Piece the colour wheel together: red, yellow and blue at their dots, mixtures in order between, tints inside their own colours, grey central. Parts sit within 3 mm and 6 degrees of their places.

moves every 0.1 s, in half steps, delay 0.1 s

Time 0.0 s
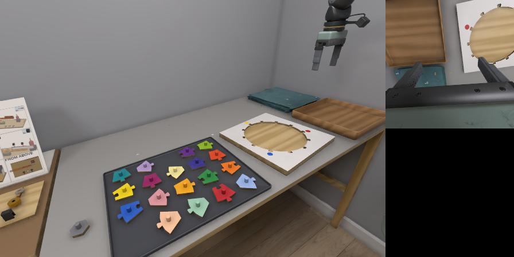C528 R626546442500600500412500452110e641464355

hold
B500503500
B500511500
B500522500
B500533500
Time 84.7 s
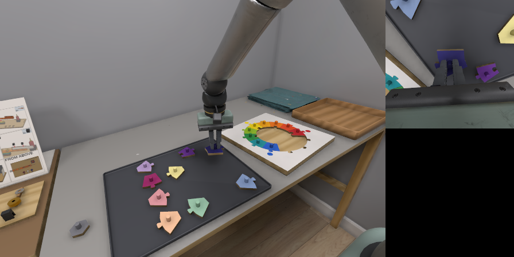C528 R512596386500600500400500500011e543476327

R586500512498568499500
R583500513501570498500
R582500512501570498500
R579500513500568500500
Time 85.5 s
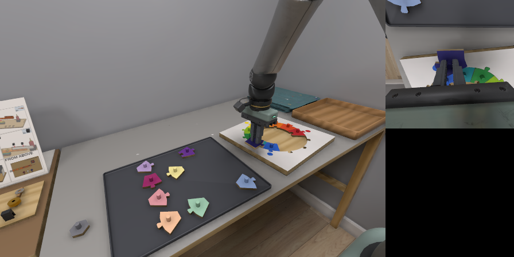C528 R549596391500600500452500588011e551473327

R594504513501566498500
R598506515499564497500
R585516514500550500500
R571526512500536500500
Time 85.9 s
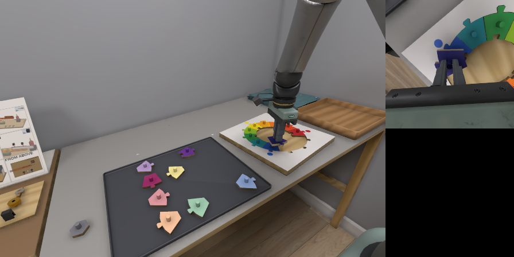C528 R570597394500600499499501600011e555474330

R545530506500520500500
R521528502501508498500
R506516500
R502506501500500500500
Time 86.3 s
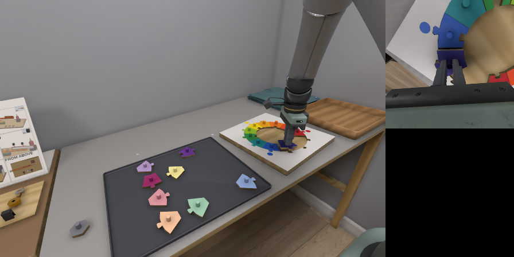C528 R578603395500600499512501599011e557478336

R500500500
hold
hold
hold
R500504500
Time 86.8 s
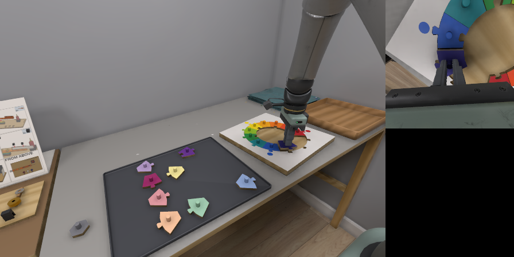C528 R578603395500600499512501599011e558479337

R500508500
R500510500
R500512500
R498514499
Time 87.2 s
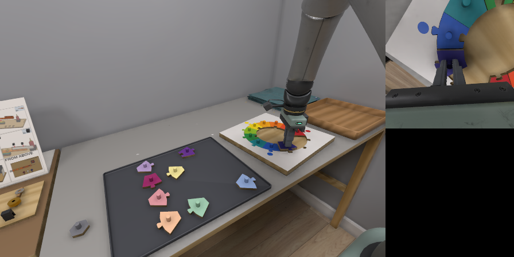C528 R578605395500600499512501599011e558479338

R498512499
hold
hold
hold
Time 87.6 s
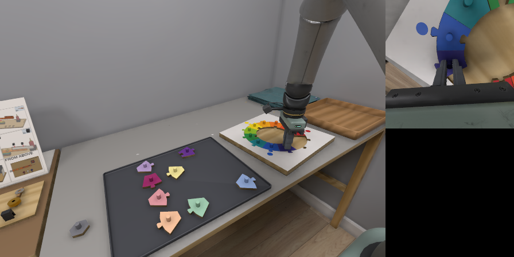C528 R578607395500600499512501599011e558480339

R500500500502500501521
hold
hold
hold
R498490499
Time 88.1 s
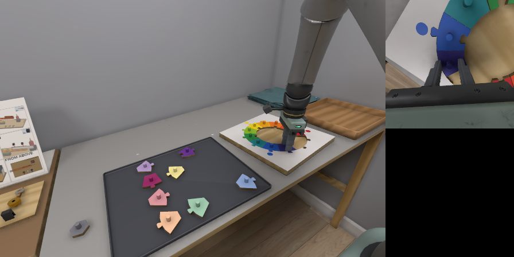C528 R578607395500600500512500599032e558480339

R494472500
R473458502500494500500
R439452505500484500500
R411460506498472499500
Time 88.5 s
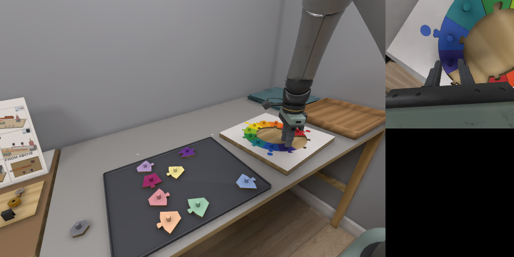C528 R576602395500600500511500599032e557477335

R396478506498464499500
R391492507500458500500
R389498506500452500500
R388500508500448500500
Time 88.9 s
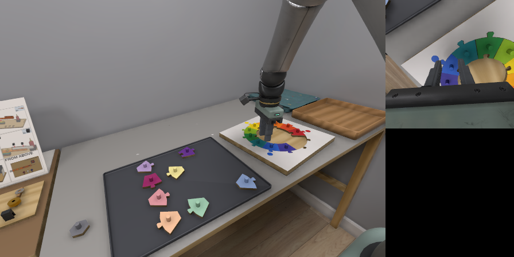C528 R554596396500600500485500599032e549476330

R388502508500446500500
R389500506499444502500
R389500506499444502500
R388500508500446500500
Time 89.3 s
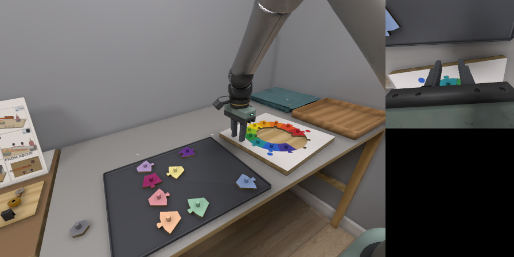C528 R529596398500600499446501584032e542479330

R388500508502448501500
R389502506502450501500
R389504506500456500500
R396512506500462500500
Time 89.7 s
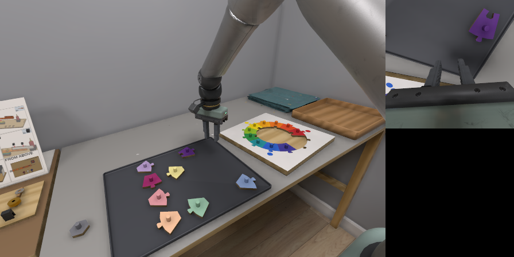C528 R505596399500600500417500556032e534484332

R409524505499472502500
R433530505499482502500
R462534504502490501500
R485524500502496501500
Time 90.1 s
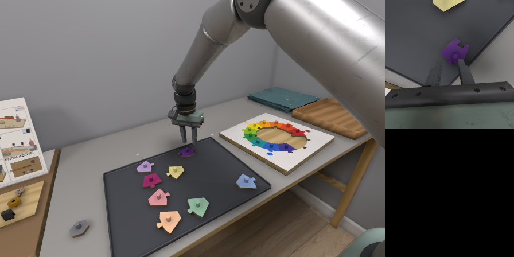C528 R485600401501600499407501537032e525494336

R496512498
hold
hold
hold
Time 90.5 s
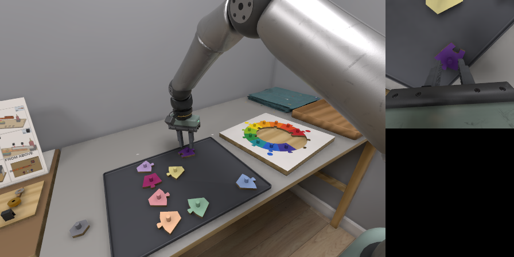C528 R483604401500600500406500535032e524496336

R499514502
R499528502500500500492
R499528502
R502518501
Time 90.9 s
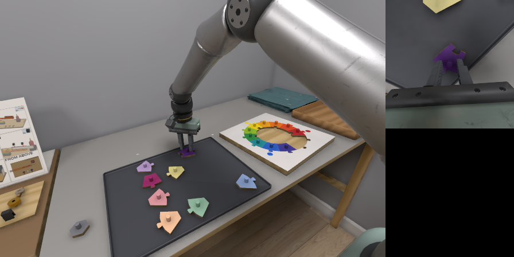C528 R483608401500600500406500535024e523498337

hold
R500502500
R500500500500500500476
hold
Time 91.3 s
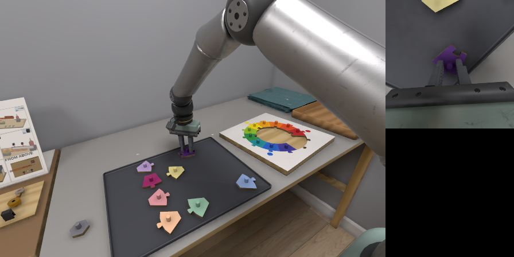C528 R483609401500600500406500535012e523499338

R500500500
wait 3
R503484499
R509464499500502500500
R530448500500508500500
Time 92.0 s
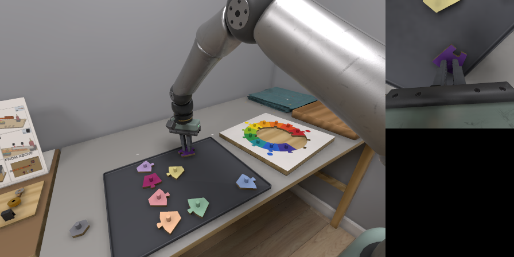C528 R484607401500600500406500535010e523498338

R556444500500514500500
R581456499500524500500
R596476499500532500500
R602490499498538499500e548466494
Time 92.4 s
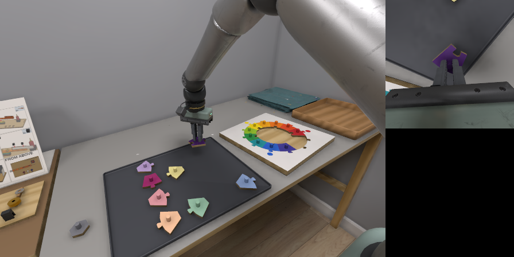C528 R498597401500600501412500548010e530488334

R602496499498542499500
R605500498500546500500
R603500497500548500500
R602500499500550500500
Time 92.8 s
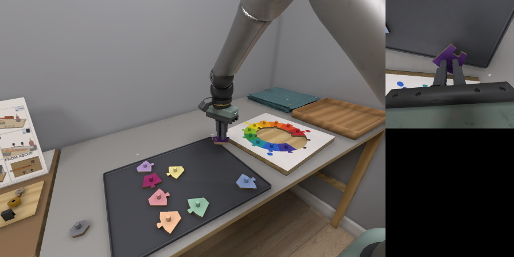C528 R520596400500600500433500574010e539482332

R602500499498550499500
R605500498498552499500
R605500498500552500500
R604500500501550498500
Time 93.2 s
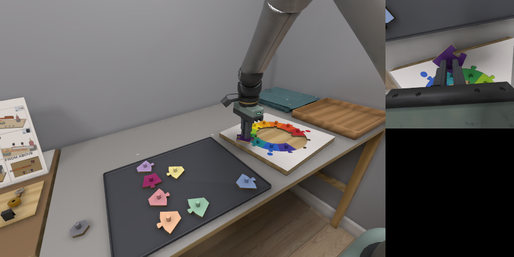C528 R543596400500600500467500594010e546478332

R602498499501550498500
R602500499500548500500
R603500497500544500500
R603504497498540499500
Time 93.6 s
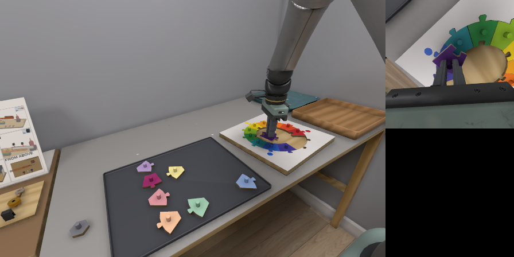C528 R566596400500600500503500600010e553477333

R600508499498536499500
R589518500500528500500
R572526500501520498500
R544530499501510498500
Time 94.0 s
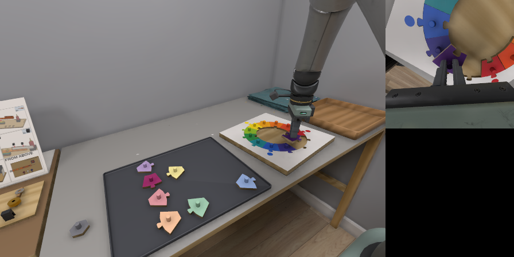C528 R587599399500600499528501596010e560478337

R522528500500504500500
R506516500
hold
hold
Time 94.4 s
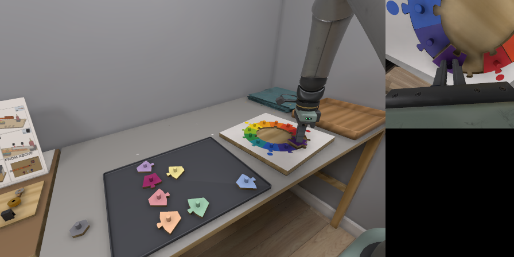C528 R591603399500600499531501595010e563481341

hold
hold
R500504500
R500508500
R500512500
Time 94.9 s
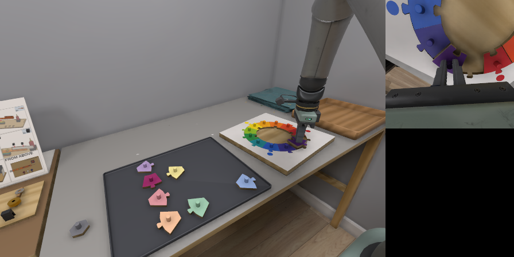C528 R591604399500600499531501595010e563482341

R500514500
R500512500
R500510500500502500500
R500506500
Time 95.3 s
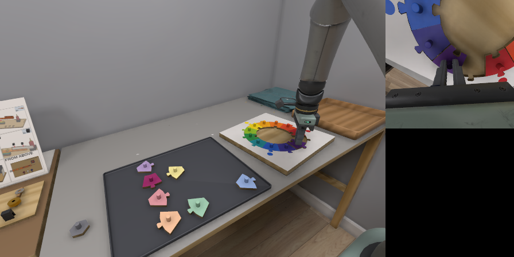C528 R591607399500600499531501595010e563483343

hold
R500500500
hold
R500500500500500500521
hold
